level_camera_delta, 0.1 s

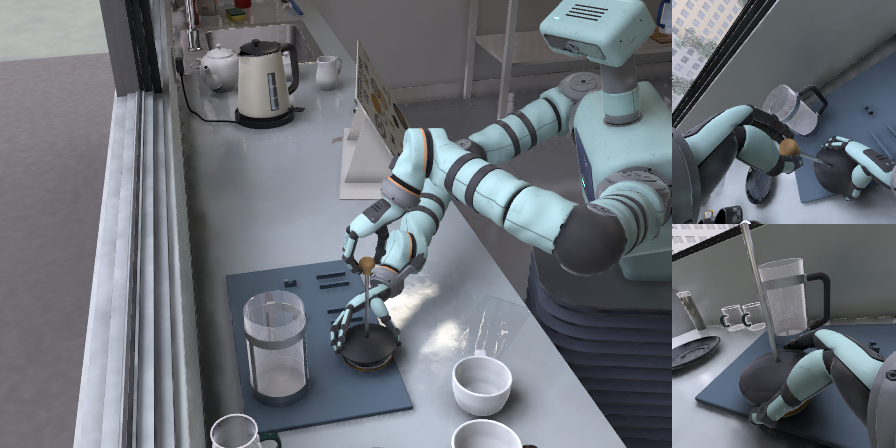R 37 849 987, 9 55 -83, -98 -8 -16, 81, tips 13 -13 101, 18 89 104, 4 90 105. L 36 677 989, 1 100 2, 88 -1 47, 23, tips 13 -21 104, 21 -56 105, 5 -57 106. Base. Camera 889, -1 52 85, 100 2 0

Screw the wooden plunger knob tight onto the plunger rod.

R500501500500500500495t499502501i498495501m501495501 L499499499498447500483t500498500i499506500m500504500 B500500500
